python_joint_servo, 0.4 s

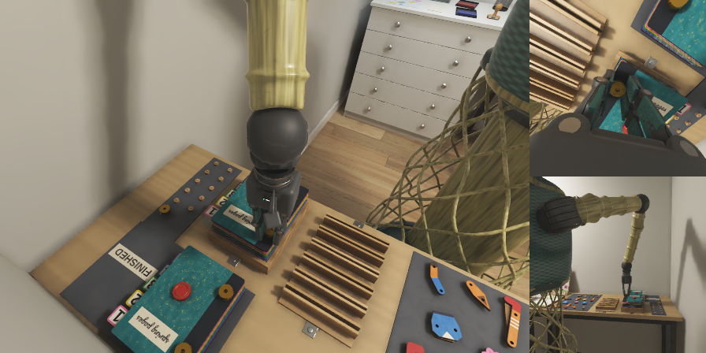R joints 111 7 26 102 -67 -28 22, 679 -55 900, -1 1 -100, 72 -70 -1, 22. Torso joints 845. Base. Camera 834 220 1375, -31 -62 -72, -91 42 3
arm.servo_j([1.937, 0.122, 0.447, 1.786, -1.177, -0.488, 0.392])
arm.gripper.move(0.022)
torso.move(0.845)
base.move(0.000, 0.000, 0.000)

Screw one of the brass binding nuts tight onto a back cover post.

arm.servo_j([1.987, -0.004, 0.325, 1.787, -0.923, -0.366, 1.132])
arm.gripper.move(0.012)
